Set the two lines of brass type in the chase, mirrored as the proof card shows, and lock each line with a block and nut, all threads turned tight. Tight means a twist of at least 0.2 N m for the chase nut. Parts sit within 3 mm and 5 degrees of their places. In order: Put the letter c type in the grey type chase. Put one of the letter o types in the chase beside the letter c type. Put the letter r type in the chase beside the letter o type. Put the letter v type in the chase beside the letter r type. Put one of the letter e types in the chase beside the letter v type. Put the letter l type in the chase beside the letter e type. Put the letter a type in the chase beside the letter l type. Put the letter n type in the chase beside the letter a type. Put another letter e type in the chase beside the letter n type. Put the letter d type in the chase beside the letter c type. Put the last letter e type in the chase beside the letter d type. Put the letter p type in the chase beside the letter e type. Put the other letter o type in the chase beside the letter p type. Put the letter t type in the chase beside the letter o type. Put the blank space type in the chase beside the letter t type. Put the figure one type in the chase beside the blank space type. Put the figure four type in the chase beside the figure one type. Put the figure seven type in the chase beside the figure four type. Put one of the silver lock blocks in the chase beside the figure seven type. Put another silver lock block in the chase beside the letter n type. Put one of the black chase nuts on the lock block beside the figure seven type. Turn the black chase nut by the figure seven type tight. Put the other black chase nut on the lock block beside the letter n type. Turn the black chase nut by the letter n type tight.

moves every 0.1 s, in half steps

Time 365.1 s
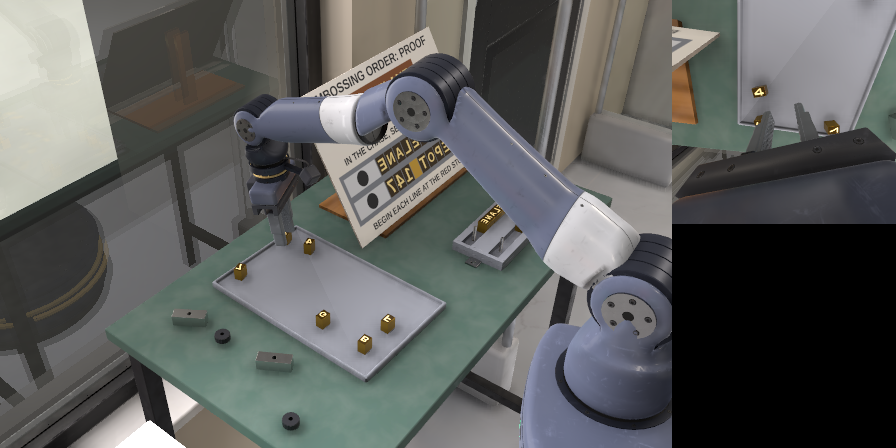C537 R476709512512599495474498403032e532619471

R500504570502514498500
R498508536502508500500
R497510514
R500506504
R502504500
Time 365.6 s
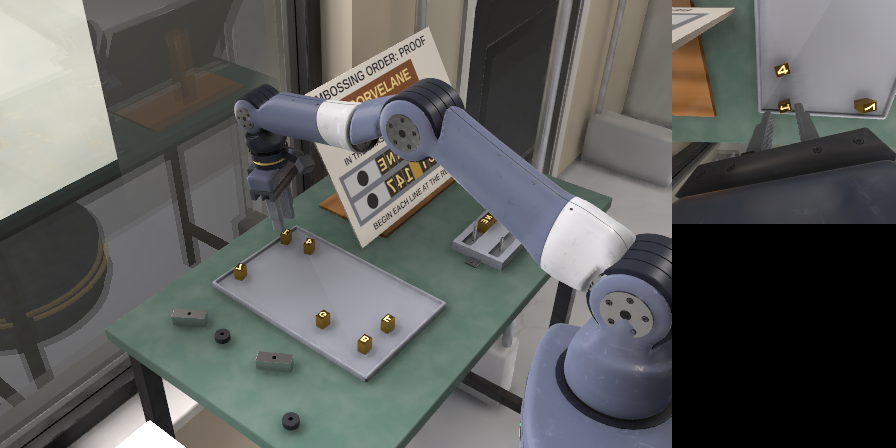C537 R475711525513599495465500406032e531629477

hold
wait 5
R502498498
hold
hold
R500506498
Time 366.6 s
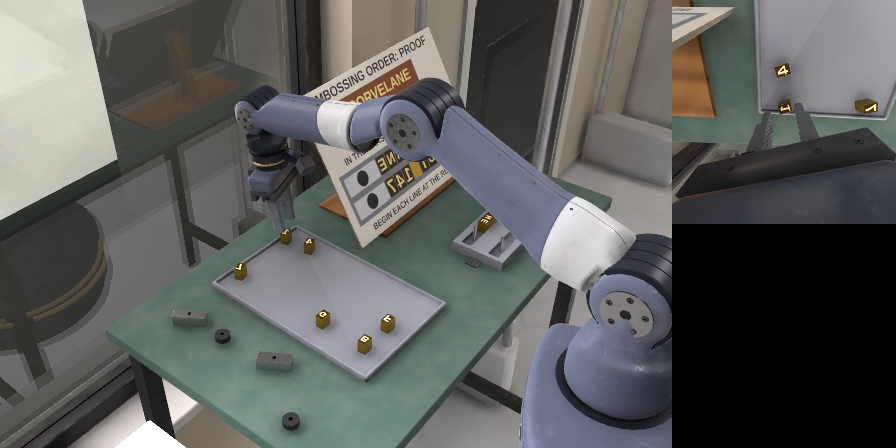C537 R475711525513599495465500406032e531629477

R498516498
R498524498
R500526498
R500520498
R500510498500500500484
